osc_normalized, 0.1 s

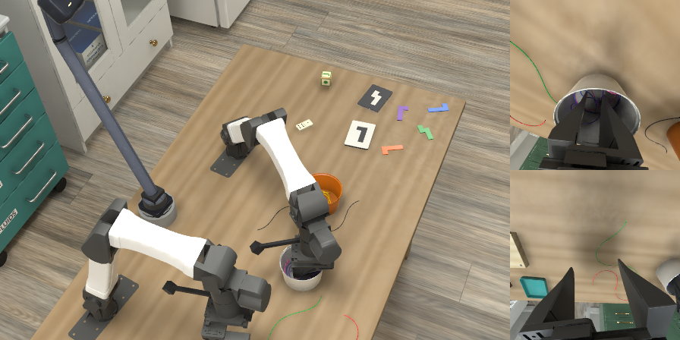R 376 -244 930, 5 1 -100, -38 93 -1, 75. L 422 18 834, 5 -3 -100, -48 88 -5, 26. Camera 928 -766 2318, -39 52 -76, 84 54 -7

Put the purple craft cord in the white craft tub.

[0.000, 0.000, 0.000, 0.000, 0.000, 0.000, -1.00, 0.020, -0.013, 0.117, -0.018, -0.027, 0.006, 0.31]
